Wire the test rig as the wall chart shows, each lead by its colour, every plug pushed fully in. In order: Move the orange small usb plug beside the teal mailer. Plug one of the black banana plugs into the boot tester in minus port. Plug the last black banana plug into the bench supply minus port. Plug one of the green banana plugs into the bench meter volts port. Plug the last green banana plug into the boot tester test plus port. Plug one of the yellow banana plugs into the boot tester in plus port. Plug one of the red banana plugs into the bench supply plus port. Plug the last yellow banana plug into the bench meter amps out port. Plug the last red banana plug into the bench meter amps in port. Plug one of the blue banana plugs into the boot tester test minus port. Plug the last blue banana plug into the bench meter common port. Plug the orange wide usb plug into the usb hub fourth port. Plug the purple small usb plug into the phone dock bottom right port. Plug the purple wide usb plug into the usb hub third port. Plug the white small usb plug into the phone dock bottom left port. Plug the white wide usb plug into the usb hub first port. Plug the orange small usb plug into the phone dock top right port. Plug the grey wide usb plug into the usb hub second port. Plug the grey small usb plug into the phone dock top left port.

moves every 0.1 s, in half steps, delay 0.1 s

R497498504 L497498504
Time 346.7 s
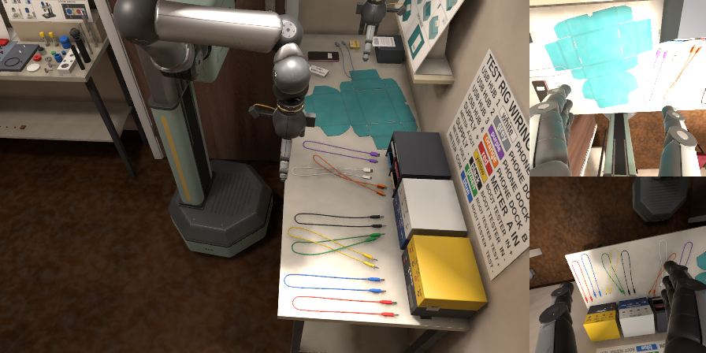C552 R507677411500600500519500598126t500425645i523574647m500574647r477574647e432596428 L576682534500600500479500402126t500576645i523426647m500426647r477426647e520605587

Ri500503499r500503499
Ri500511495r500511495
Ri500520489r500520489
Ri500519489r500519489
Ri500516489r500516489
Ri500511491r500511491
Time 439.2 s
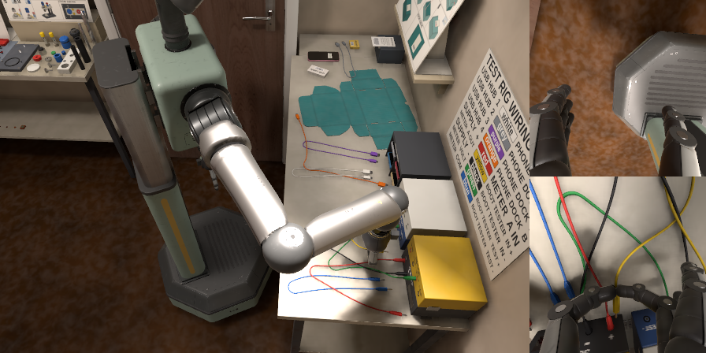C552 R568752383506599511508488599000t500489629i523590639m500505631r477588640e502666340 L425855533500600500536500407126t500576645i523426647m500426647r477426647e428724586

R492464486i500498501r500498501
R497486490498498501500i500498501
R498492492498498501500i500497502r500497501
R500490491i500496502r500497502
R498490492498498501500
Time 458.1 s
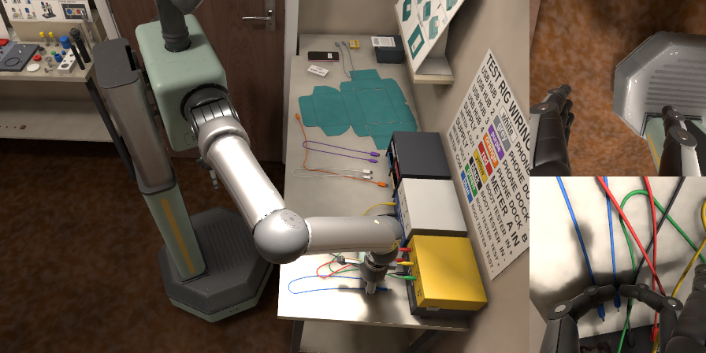C552 R565764365506599512509488599008t500486629i523602629m500512631r477602629e500654338 L425855533500600500536500407126t500576645i523426647m500426647r477426647e429724586

R496502502
hold
R500504500
R502508499t500501500m500499500
R503508501t500505500m500496500
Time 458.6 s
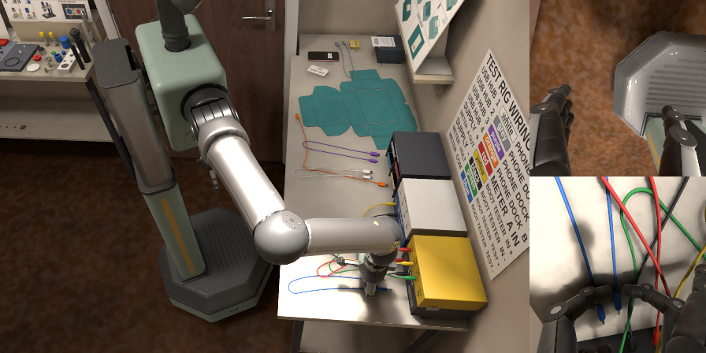C552 R566766365506599512509488599013t500484629i523602629m500514631r477602629e500656338 L425855533500600500536500407126t500576645i523426647m500426647r477426647e429724586

Rm500495500
Rt500504501m500495500
Rt500503501m500495500
Rt500503501m500495500
Rt500503501m500495500
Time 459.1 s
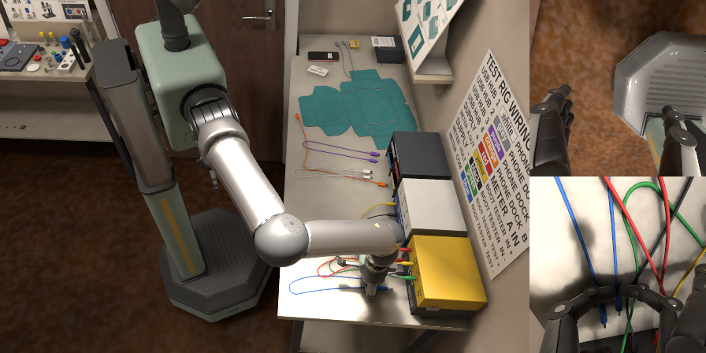C552 R566766365507599511509488599001t500489628i523602629m500509631r477602629e500657338 L425855533500600500536500407126t500576645i523426647m500426647r477426647e429724586

Rt500500499m500497498
Rt500503499i500496503m500493496r500496503
Rt500505497i500494505m500490494r500494505
R498502501t500505498i500494505r500494505
Ri500494505m500492495r500494505
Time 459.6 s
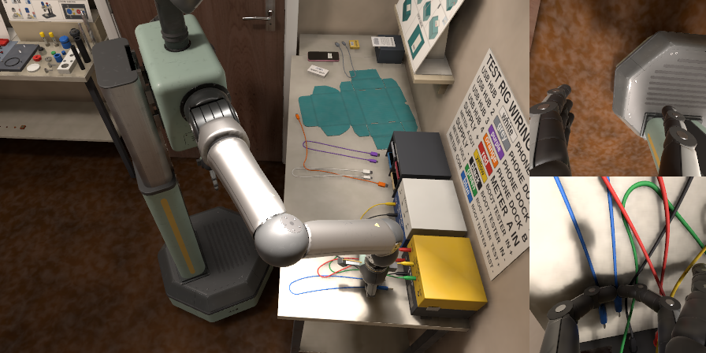C552 R566766365507599511509488599000t500490628i523598633m500507631r477598632e500658338 L425855533500600500536500407126t500576645i523426647m500426647r477426647e429724586

Ri500494505r500494505
Ri500493505m500491495r500493505
Ri500493504r500493504
Ri500493504r500493504
Ri500493504r500493504
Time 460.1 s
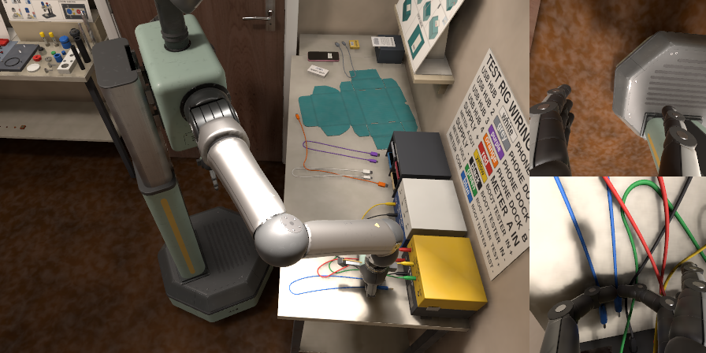C552 R566766365507599511509488599000t500490628i523589639m500507631r477589639e500658338 L425855533500600500536500407126t500576645i523426647m500426647r477426647e429724586

Ri500493504r500493504
R498492501i500493504m500491494r500493504
R494474501i500493504r500494503
R487454501i500494503m500490494
R479438503t500504499i500496502m500493496r500497501
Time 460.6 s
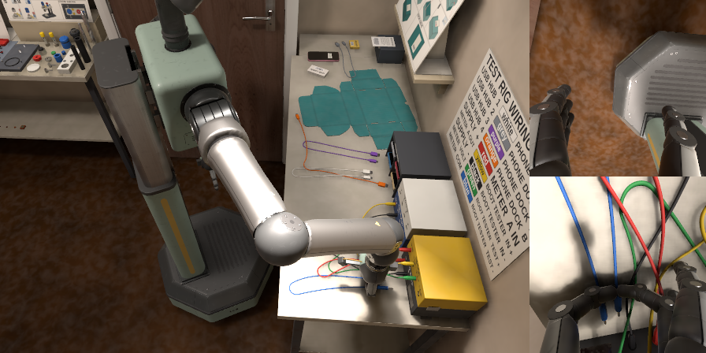C552 R566763365506599511509488599000t500490628i523582644m500507631r477579644e499651338 L425855533500600500536500407126t500576645i523426647m500426647r477426647e429724586

R472426506t500502499i500499500m500495497r500501499
R469418510i500503498r500504498
R477428533503500501500i500505497r500506497
R492454564506498499500t500503499r500505498
R506478586509494500500i500502499m500494496
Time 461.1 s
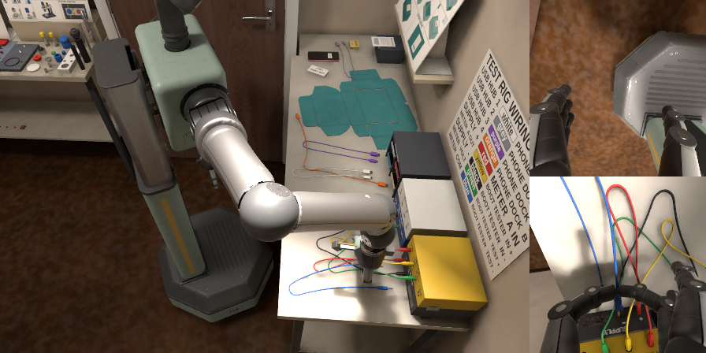C552 R559744370507599512509487599000t500490629i523583643m500507631r477582643e494635340 L425855533500600500536500407126t500576645i523426647m500426647r477426647e429724586

R512492596509494500500m500495497
R514502579507496501500i500501500
R513508552504496500500i500502499r500501499e524564498
R512512534
R512514530502498499500
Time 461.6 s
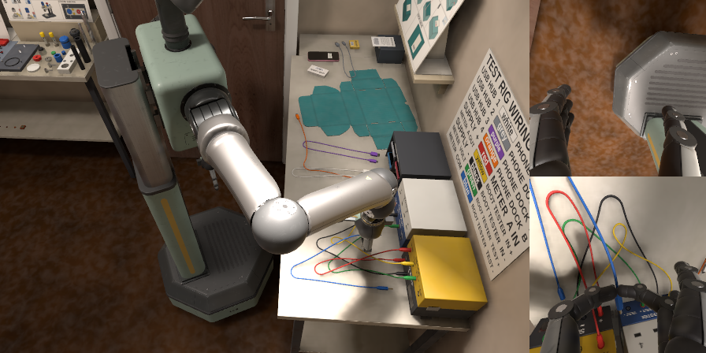C552 R563744390506598519504481598000t500490629i523585641m500506631r477585642e500652339 L425855533500600500536500407126t500576645i523426647m500426647r477426647e429724586

R511514528e512634505
R517526523503500501500t500503498m500494496e516610516
R532550521i500497501m500493496r500498501e530588529
R537564514m500495497e531568531
R539552508499498498500i500499501r500499501e533544530
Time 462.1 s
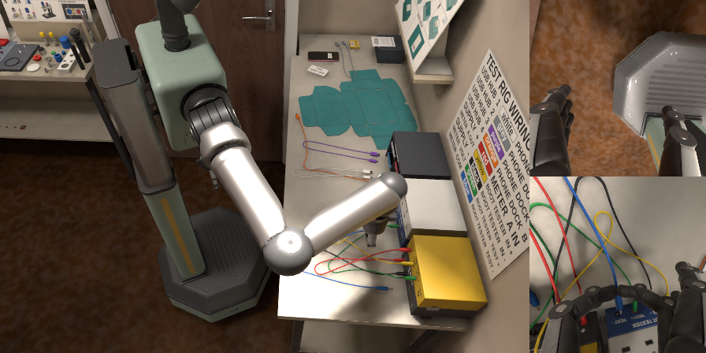C552 R570754396506598521504479598000t500490629i523584642m500506631r477585641e506679344 L425855533500600500536500407126t500576645i523426647m500426647r477426647e429724586

R538534502e527526524
R534520500499500498500e526516522
R524510498e520506516
R511502499i500501499r500501500
Rr500501499
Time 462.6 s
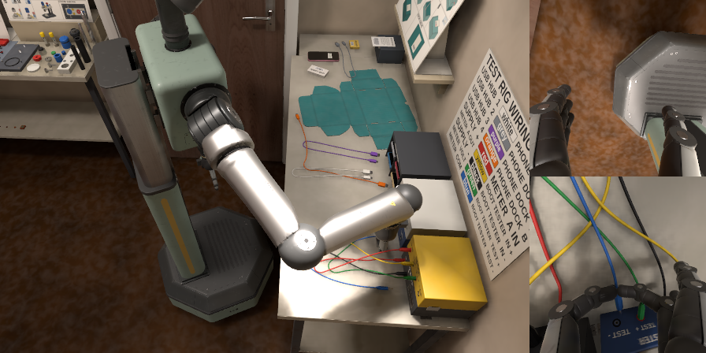C552 R579761397506598521504479598000t500490629i523584642m500506631r477584642e511683348 L425855533500600500536500407126t500576645i523426647m500426647r477426647e429724586

Rr500501499
hold
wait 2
R498498501
R500498500
hold
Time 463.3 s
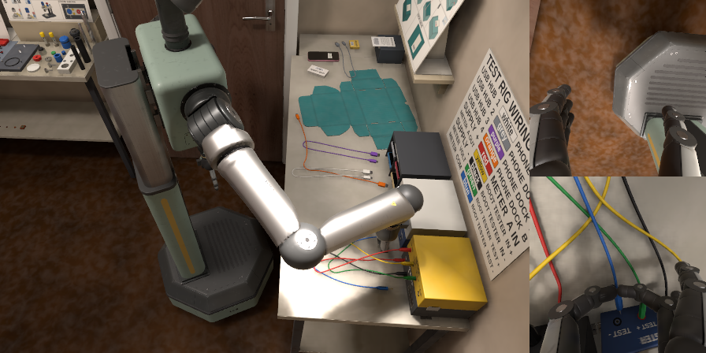C552 R579761397506598521504479598000t500490629i523585641m500506631r477586641e511683348 L425855533500600500536500407126t500576645i523426647m500426647r477426647e429724586

hold
hold
R503492494
R511488487
R509490491e505492502
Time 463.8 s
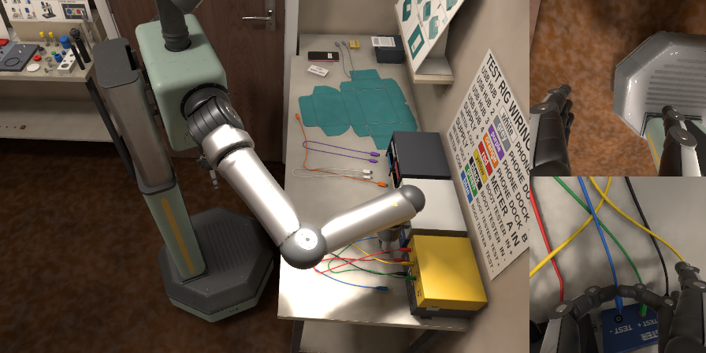C552 R581760395506598521504479598000t500490629i523585641m500506631r477586641e512683349 L425855533500600500536500407126t500576645i523426647m500426647r477426647e429724586

hold
hold
hold
R503500501
R507504501
R510504501e511500508
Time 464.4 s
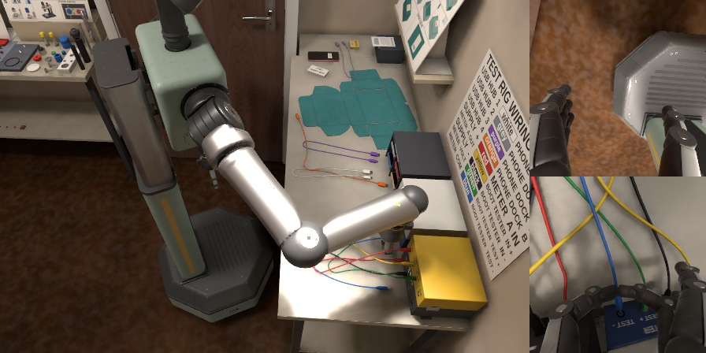C552 R582760395506598521504479598000t500490629i523585641m500506631r477586641e513683349 L425855533500600500536500407126t500576645i523426647m500426647r477426647e429724586

R509502504e511496508
R509498504499500498500e510494506
R513496507m500494497e508498507
R517496506i500499501r500499501e513502511
R520498503499500498500i500500501e513500511
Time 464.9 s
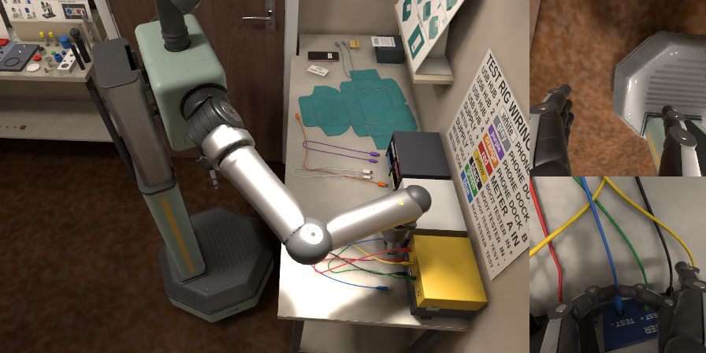C552 R584761395507598520503479598000t500490629i523585641m500506631r477586641e516682351 L425855533500600500536500407126t500576645i523426647m500426647r477426647e429724586

R523496501i500501500r500501500e513498511
R525494500i500502499r500501499e513498511
R521494500501502497500m500493496r500501499
Rt500505497i500500499r500499500
Ri500499500m500491495r500498501
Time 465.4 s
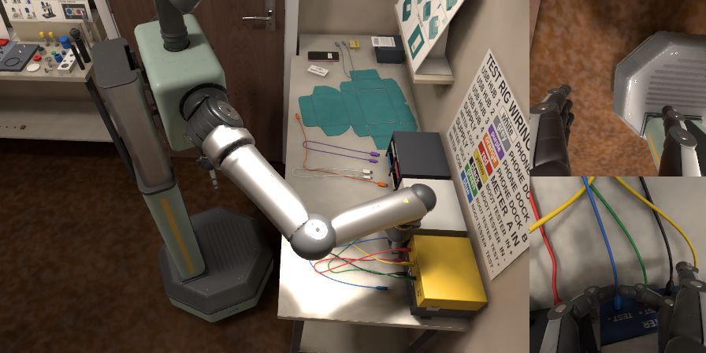C552 R587761396507598520504480598000t500489629i523587641m500507631r477587640e517681352 L425855533500600500536500407126t500576645i523426647m500426647r477426647e429724586

Rt500506496i500497502m500491494r500496502
Ri500496502m500490494r500495503
R509494500t500507496i500494503r500494503
R504494500i500496502r500495502
R503494501t500504497i500504498m500494495r500501500
R500496500t500499499i500513492m500502498r500510494
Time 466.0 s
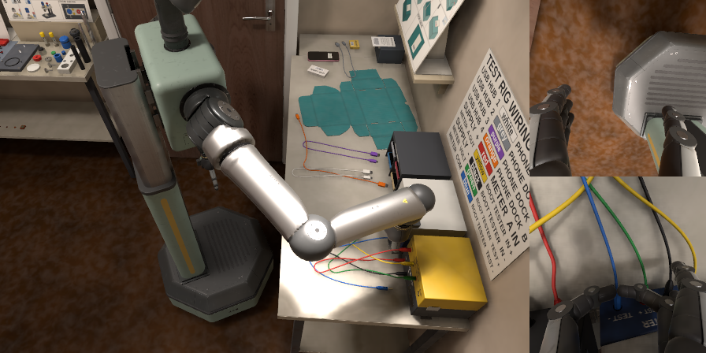C552 R587761396507598520504479598000t500489629i523581644m500507631r477584642e517681352 L425855533500600500536500407126t500576645i523426647m500426647r477426647e429724586

R498496501t500495500i500517489m500507500r500512492
R498494501t500494500i500513491m500508500r500514490
R496496502t500495500i500510493r500510492
R494494501t500498500i500506495m500503500r500507495
R488482502i500504497
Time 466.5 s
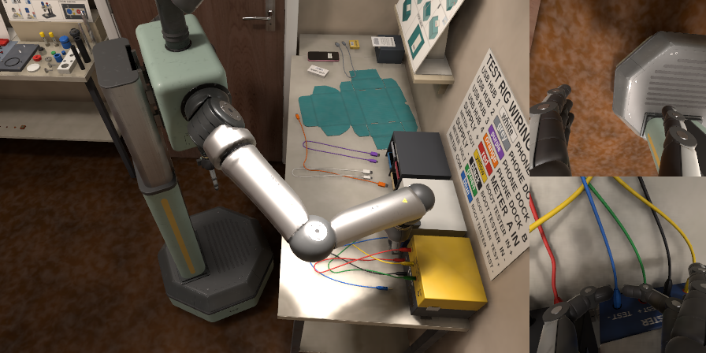C552 R587761396508598520504479598013t500484629i523600631m500515631r477600631e516680351 L425855533500600500536500407126t500576645i523426647m500426647r477426647e429724586

R482464501e493474488
R470450503e487460480
R456440504
R444430501
R439424493
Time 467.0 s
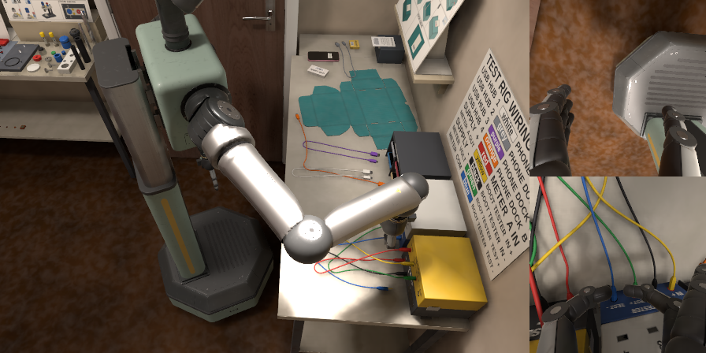C552 R579749396508598520504480598014t500483629i523603629m500515631r477603629e510670344 L425855533500600500536500407126t500576645i523426647m500426647r477426647e429724586

R447436463498502501500
R460458428495504503500
R476478406495506503500
R485492399495506503500
R491498400493506504500
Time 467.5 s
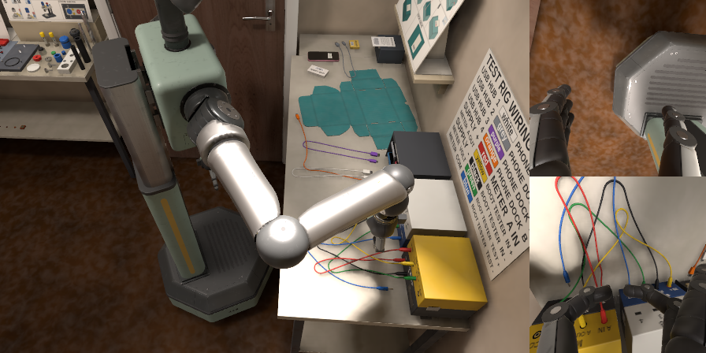C552 R568737380508598516507483598014t500483629i523603629m500515631r477603629e497657337 L425855533500600500536500407126t500576645i523426647m500426647r477426647e429724586

R490498407492506502500
R493498429
R493498454496502500500
R494498476
hold
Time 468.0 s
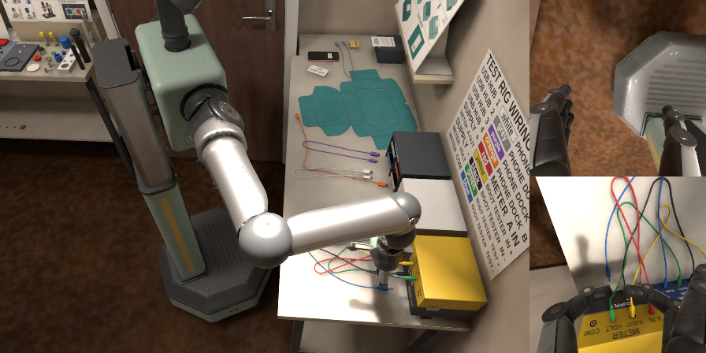C552 R567737360507599511511488599014t500483629i523603629m500515631r477603629e492652335 L425855533500600500536500407126t500576645i523426647m500426647r477426647e429724586

R498498501500502500500
hold
R499498498
R503508489500498500500
R508522477500496500500
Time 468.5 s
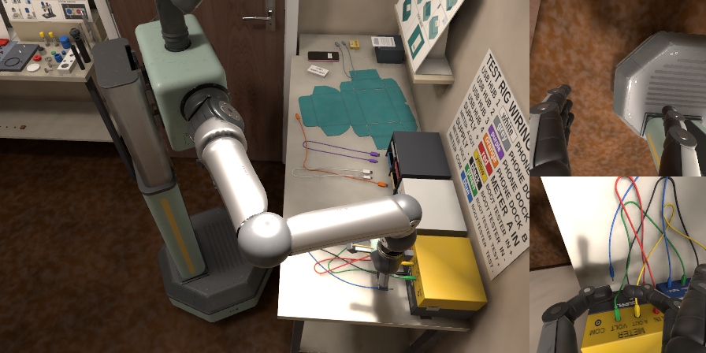C552 R567737359507599511512488599014t500483629i523603629m500515631r477603629e493652336 L425855533500600500536500407126t500576645i523426647m500426647r477426647e429724586

R508538477500496500500
R504546486
R501546497499498498500
R498540505
R498538508
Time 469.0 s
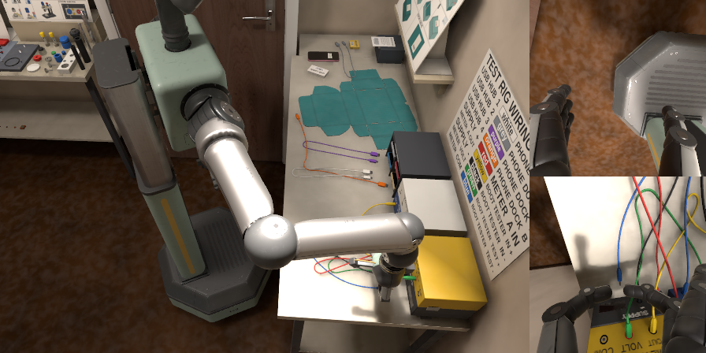C552 R569749355506599511509488599014t500483629i523603629m500515631r477603629e496656336 L425855533500600500536500407126t500576645i523426647m500426647r477426647e429724586

R498536508
R498538508
R498538508
R498538508
R498536508
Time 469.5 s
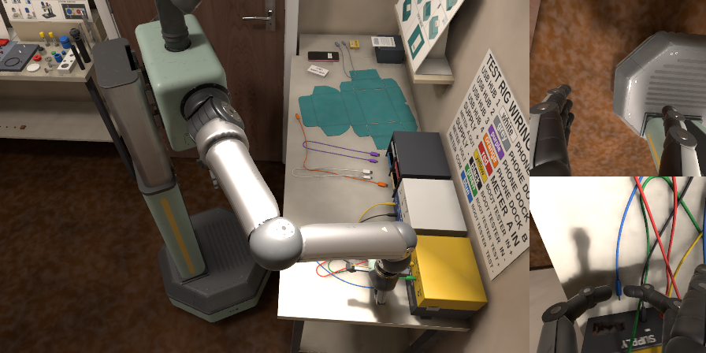C552 R569760357507599511509488599014t500483629i523603629m500515631r477603629e498660337 L425855533500600500536500407126t500576645i523426647m500426647r477426647e429724586

R501530506
R503522505
R502512504
R498504501
hold
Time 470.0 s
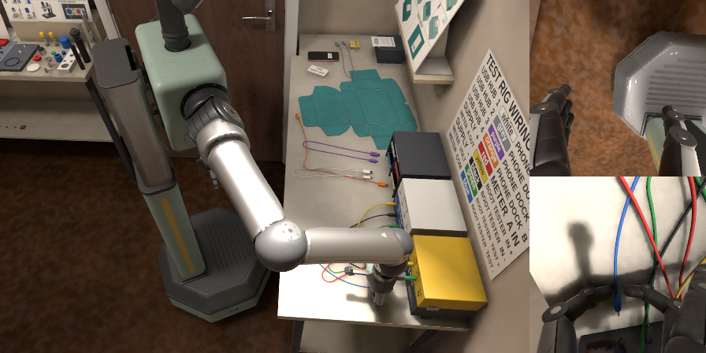C552 R570766358507599511509488599013t500484628i523603629m500515631r477603629e500662338 L425855533500600500536500407126t500576645i523426647m500426647r477426647e429724586

Rt500501501m500498500
R498502501t500504501m500495500
R499502503
Rt500503501m500495500
Rt500503501m500495500
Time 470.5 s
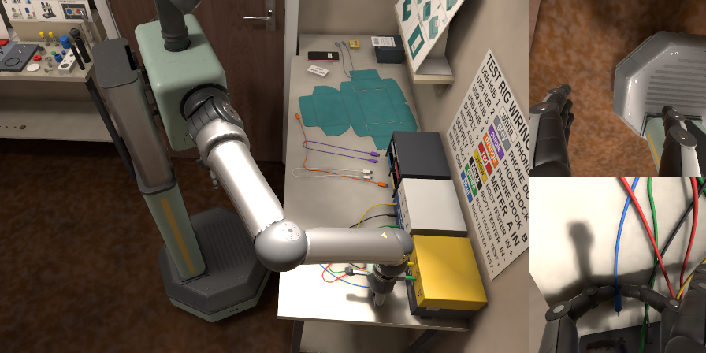C552 R570766358507599511509488599004t500488628i523603629m500510631r477603629e500663338 L425855533500600500536500407126t500576645i523426647m500426647r477426647e429724586

Rm500495500
Rt500503501m500495500
Rt500499500m500497498r500499501
Rt500502499i500497502m500493496r500497503
Rt500504498i500494505m500490494r500494505
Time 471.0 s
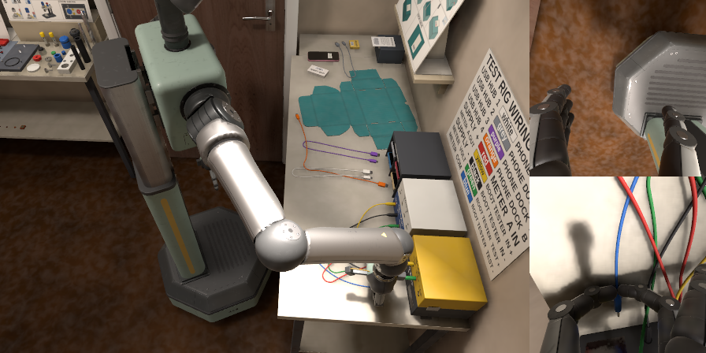C552 R570766358507599511509488599000t500490628i523602630m500507631r477603629e500663338 L425855533500600500536500407126t500576645i523426647m500426647r477426647e429724586

Ri500494505m500491495r500493506
R498500501i500494505r500493505
Ri500494505r500494505
Ri500493505r500494505
Ri500493505r500493505
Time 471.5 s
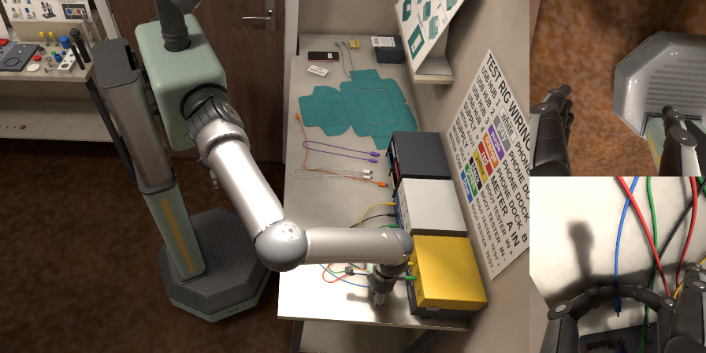C552 R570766358507599511509488599000t500490628i523593637m500506631r477595636e500663338 L425855533500600500536500407126t500576645i523426647m500426647r477426647e429724586

hold
Ri500496502
Ri500498501r500495503
R497498499i500498501r500495503
R496484500t500505498i500495503m500491494r500495503
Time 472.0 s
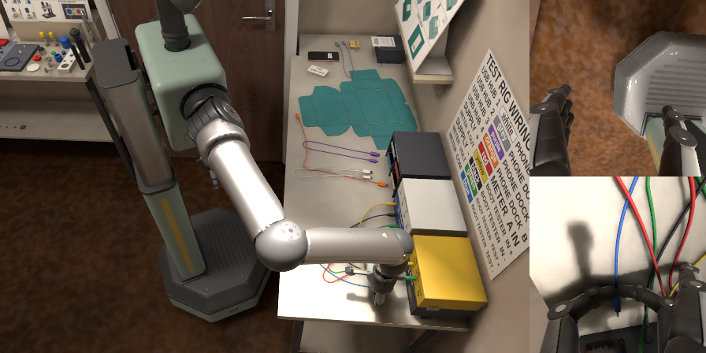C552 R570766358507599511509488599000t500490628i523588640m500506631r477588640e500663338 L425855533500600500536500407126t500576645i523426647m500426647r477426647e429724586

R493468499r500495503
R491450496t500503499m500493496r500496502
R487440493502500499500t500502499i500499500m500495497r500498501
R480436481506496503500i500502499
R477434471512492505500r500501499
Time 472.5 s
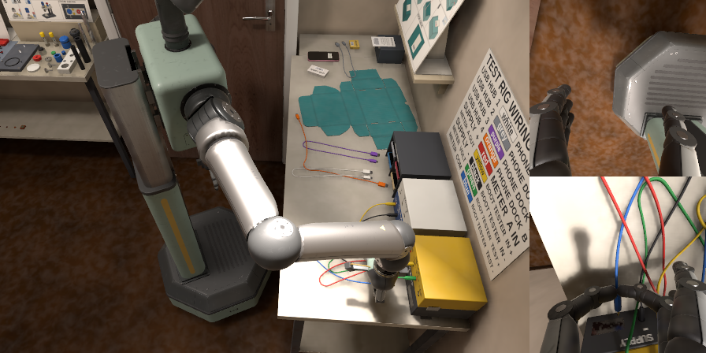C552 R567753356506599513508486599000t500490628i523584643m500507631r477583643e495655336 L425855533500600500536500407126t500576645i523426647m500426647r477426647e429724586

R490440462512492505500i500501499m500494496
R506450460509494504500t500503499i500501499m500493496r500499500
R525472470t500504498i500499500m500492495r500497501
R540492482t500502499i500498501m500495497r500498501
R537504493500500500500m500494496
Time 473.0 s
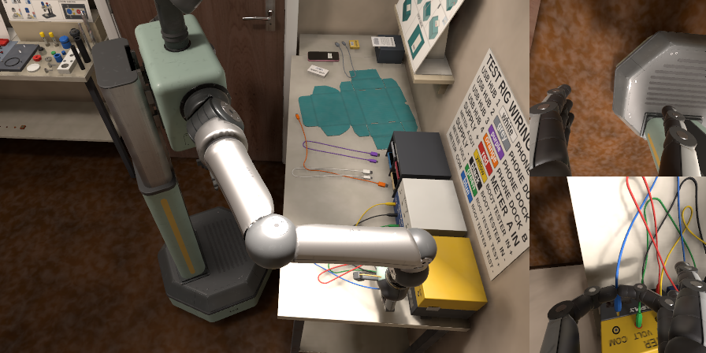C552 R571743347503598520504479598000t500490628i523584642m500507631r477582643e498658337 L425855533500600500536500407126t500576645i523426647m500426647r477426647e429724586

R529506498m500495497r500502499
R513504499i500501499r500503499
R501500502r500503498
R498496501i500502499r500502499
hold
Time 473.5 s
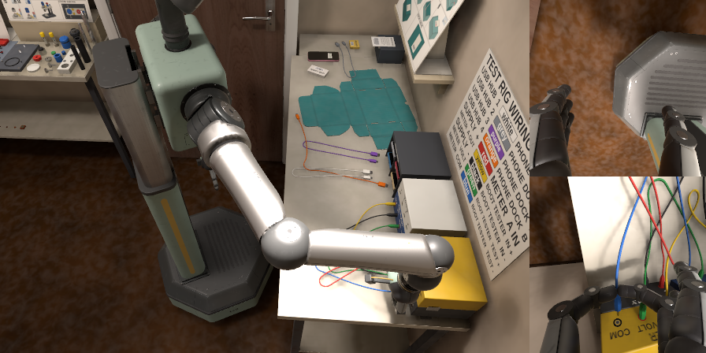C552 R575744347503598521504479598000t500490628i523585642m500507631r477585642e502663339 L425855533500600500536500407126t500576645i523426647m500426647r477426647e429724586

hold
hold
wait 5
Re501500502
hold
R498496501e501500502
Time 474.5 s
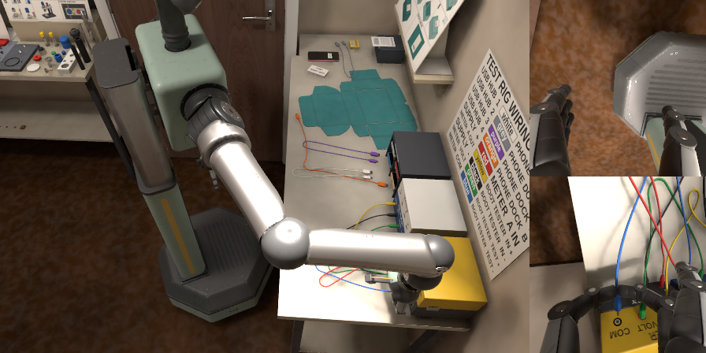C552 R576744347503598520504480598000t500490628i523585641m500507631r477585641e503663339 L425855533500600500536500407126t500576645i523426647m500426647r477426647e429724586

Re501502502
Re500502500
Re500500500
Re500500500
Re501500502
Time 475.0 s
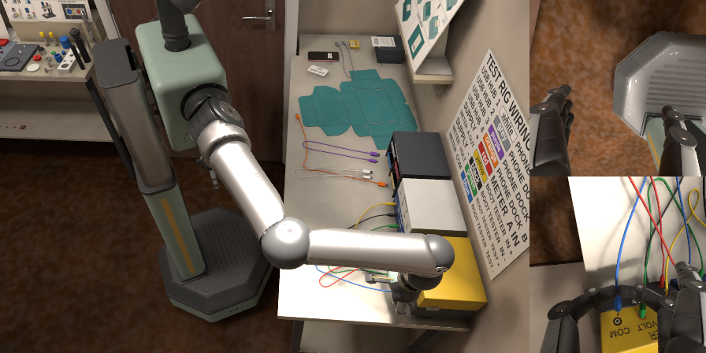C552 R576744347503598520504479598000t500490628i523585641m500507631r477585641e503663339 L425855533500600500536500407126t500576645i523426647m500426647r477426647e429724586

Re501500502
R498496501e501500502
Re502502499
Re500502500
Re500500500
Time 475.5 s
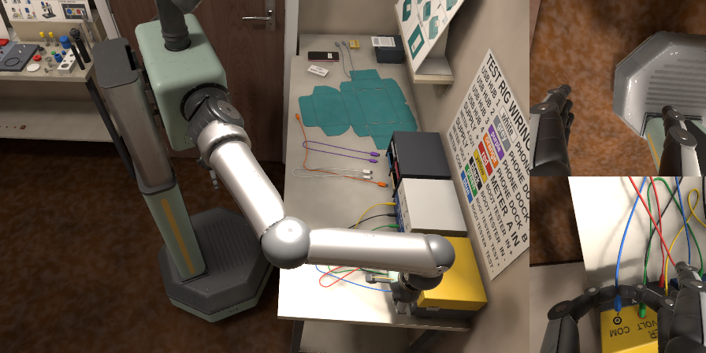C552 R576744347503598520504479598000t500490628i523585641m500507631r477585641e503663340 L425855533500600500536500407126t500576645i523426647m500426647r477426647e429724586

R497496499e501500502
R505492497e509504504
R513490495e518506508
R513496499e519478510 Le501500502
R512500500
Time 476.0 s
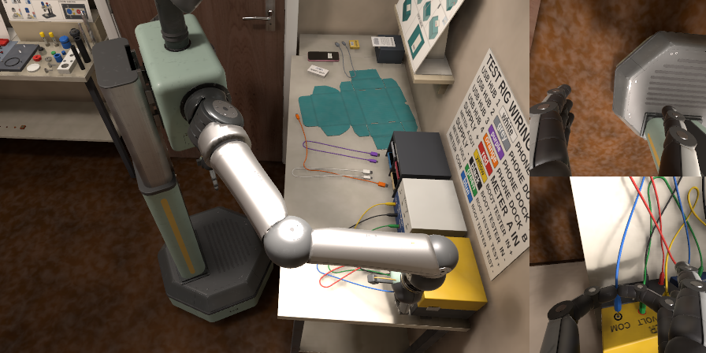C552 R578743346503598521504479598000t500490628i523585641m500507631r477585641e505663341 L425855533500600500536500407126t500576645i523426647m500426647r477426647e429724586

R511502499
R511502496
R515500494497500499500i500501499r500501499
R518496495
R518496499t500503499i500499501m500494496r500498501
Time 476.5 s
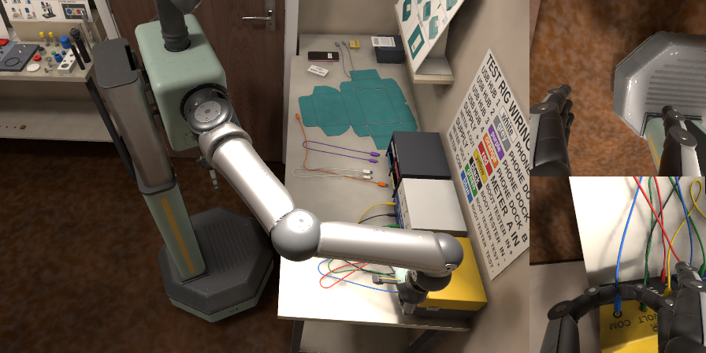C552 R580745346503598520504479598000t500490628i523586641m500507631r477586641e509659343 L425855533500600500536500407126t500576645i523426647m500426647r477426647e429724586

R520496503t500504498i500496502m500493495r500496502
R524496503i500494503m500492495r500494503
R527496503t500505496i500496502m500490494r500494503
R523496504t500507496i500496502
Rm500488493r500495503
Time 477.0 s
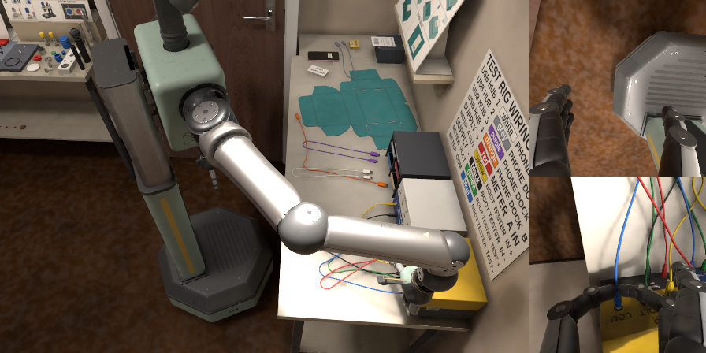C552 R583744346502598520504479598003t500488630i523581644m500508632r477583642e512659346 L425855533500600500536500407126t500576645i523426647m500426647r477426647e429724586

hold
Ri500498501
hold
R509498504
R505498504t500505497m500491495r500497501
R502498504t500502499m500497499r500499500
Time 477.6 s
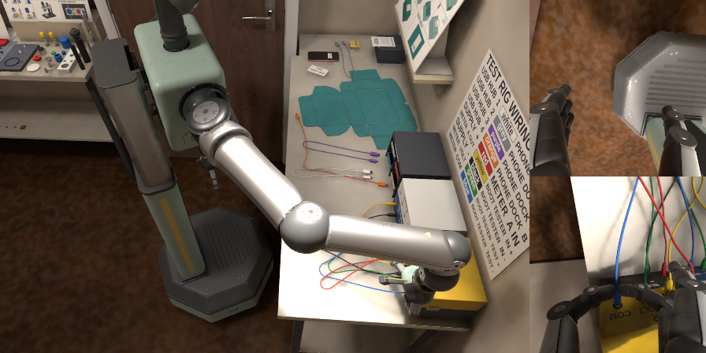C552 R583744346503598521504479598003t500488630i523578645m500508632r477582643e512659345 L425855533500600500536500407126t500576645i523426647m500426647r477426647e429724586

R499498503t500499500i500501500m500501500r500501500
R499498503
R497500504t500499500m500501500
R495498503t500499500m500501500r500499500
R492498502t500497500i500499500m500504500r500500499
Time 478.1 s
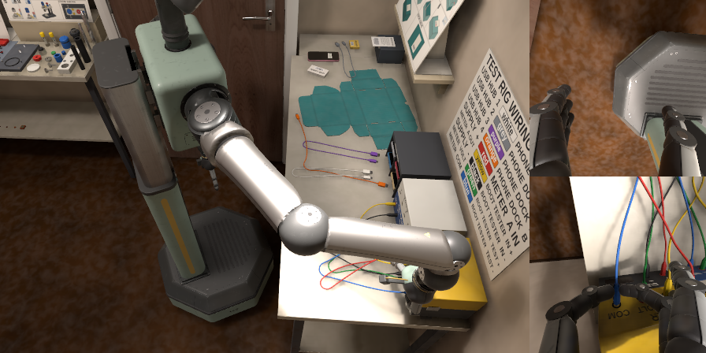C552 R583744347503598520504479598005t500486630i523579645m500510632r477584643e511659344 L425855533500600500536500407126t500576645i523426647m500426647r477426647e429724586

R489500501t500493499i500507496m500507499r500504498
R487502501t500493499i500516491r500513492
R487500501t500497499i500518489m500504499r500515490
R489500501t500501499i500514490m500501499r500512491
R492500502i500509493r500508494
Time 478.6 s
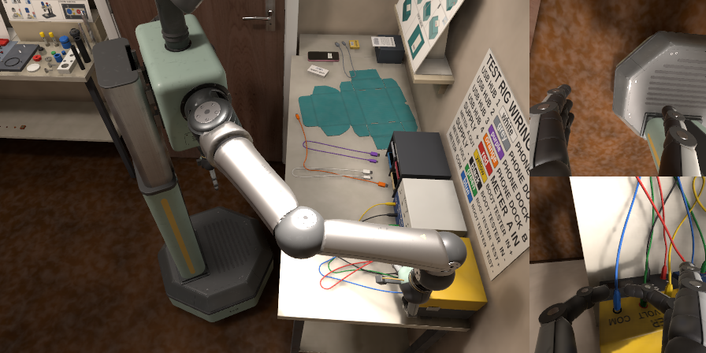C552 R581745346503598520504480598018t500480629i523595636m500516631r477596635e508660343 L425855533500600500536500407126t500576645i523426647m500426647r477426647e429724586

Ri500507494
Ri500504496
Rt500502500i500502498m500498500r500501499
Rt500505500m500495500
hold
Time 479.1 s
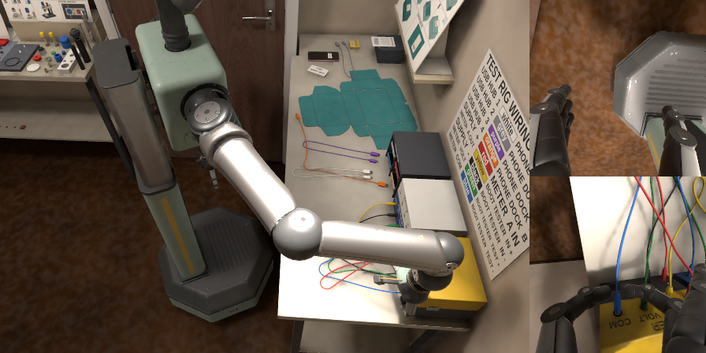C552 R581745347503598520504480598014t500483629i523601630m500515631r477602630e508660343 L425855533500600500536500407126t500576645i523426647m500426647r477426647e429724586

Rt500504500i500501499m500495500
Rt500503500m500495500
Rt500503500m500495500
Rt500504500m500495500
Rt500504500m500496500
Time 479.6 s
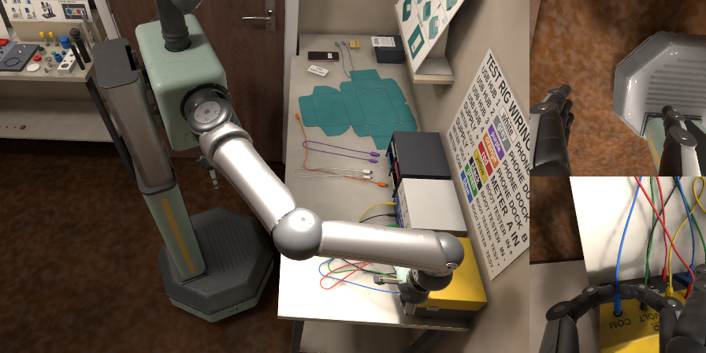C552 R580745347503598520504480598001t500488629i523602629m500507631r477602629e508660343 L425855533500600500536500407126t500576645i523426647m500426647r477426647e429724586

Rt500504500m500496500
Rt500499500m500494500
R498496501t500502499i500499501m500496498
Rt500504497i500495504m500494495r500495504
R500498500i500494505m500495496r500494505
